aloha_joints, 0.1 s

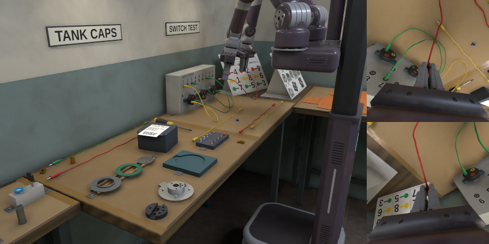R joints 14 47 -3 123 -50 4 65, 433 -297 184, 15 -10 -98, 50 87 -1, 10. L joints -39 43 25 80 -20 30 88, 437 -67 174, 14 10 -98, -53 85 1, 9. Torso joints 840. Base. Camera -230 1371 468, 51 -79 -32, -84 -54 -2
[-0.679, 0.754, 0.433, 1.401, -0.342, 0.528, 1.530, 0.10, 0.247, 0.827, -0.055, 2.143, -0.869, 0.076, 1.133, 0.10, 0.840, 0.000, 0.000, 0.000]

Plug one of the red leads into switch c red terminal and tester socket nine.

[-0.709, 0.858, 0.355, 1.274, -0.282, 0.595, 1.360, 0.00, 0.271, 0.911, -0.204, 2.145, -0.248, 0.105, 0.365, 0.00, 0.840, 0.000, 0.000, 0.000]
